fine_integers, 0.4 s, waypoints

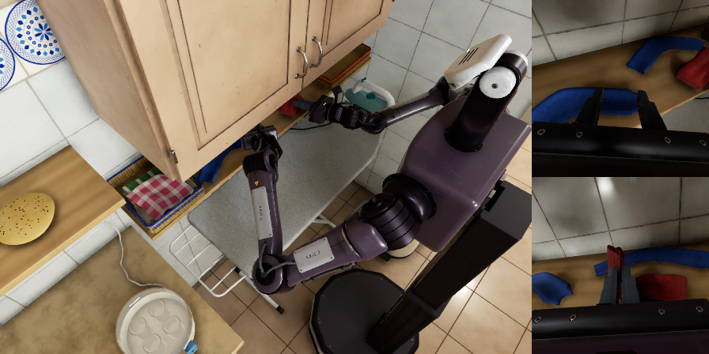R 607 -125 1205, 97 22 -11, 21 -97 -13, 4. L 618 93 1229, 75 -43 -50, -50 -87 0, 44. Base. Camera -3 674 2140, 41 -42 -81, -73 -68 -2
60707,-12540,120530,-21782,-1014,-19154,350,61813,9329,122880,24309,-6517,14070,4428,0,0,0

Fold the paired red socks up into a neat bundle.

60939,-13231,120519,-21446,196,-18474,20,61819,9350,122865,24352,-6423,14120,4428,-1,33,-1
